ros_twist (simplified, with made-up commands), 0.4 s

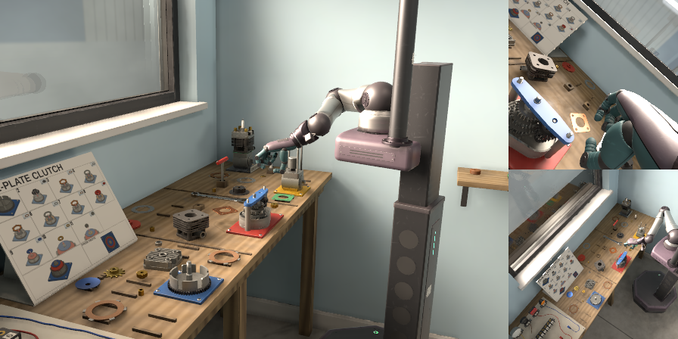R 360 212 158, 24 17 -96, 81 51 29, 17, tips 16 24 106, 17 68 106, 6 44 73, -10 40 64, -21 39 58. Base. Camera -559 1616 618, 55 -79 -26, -82 -57 1

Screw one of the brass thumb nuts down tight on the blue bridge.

twist: {linear: {x: 0.030, y: -0.152, z: -0.185}, angular: {x: -0.36, y: 0.39, z: 0.38}}
gripper: {position: 0.022}
thumb: {thumb_x: 0.000, thumb_y: -0.008, thumb_z: 0.001}
index: {index_x: -0.002, index_y: 0.012, index_z: 0.004}
middle: {middle_x: 0.000, middle_y: 0.000, middle_z: 0.000}
ring: {ring_x: 0.000, ring_y: 0.000, ring_z: 0.000}
little: {little_x: 0.000, little_y: 0.000, little_z: 0.000}
cmd_vel: {linear: {x: 0.000, y: 0.000}, angular: {z: 0.000}}
